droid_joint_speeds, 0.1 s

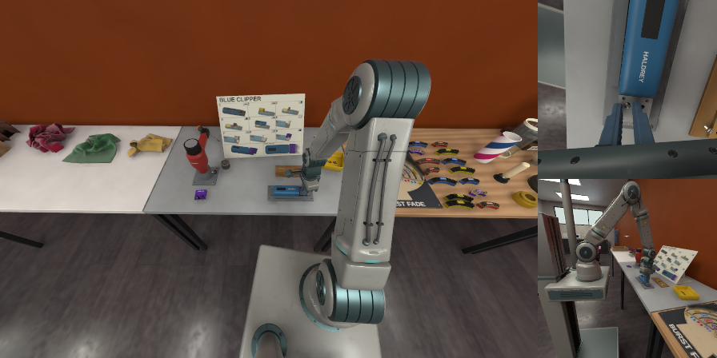R joints -6 33 5 126 -7 21 86, 454 72 39, 1 0 -100, 93 37 1, 12. Torso joints 548. Base. Camera -4 162 730, 58 9 -81, 16 -99 0

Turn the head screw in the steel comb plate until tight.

[0.31, 0.05, 0.41, -0.03, -0.68, 0.07, -1.40, 0.89, 0.000, 0.000, 0.000, 0.00]
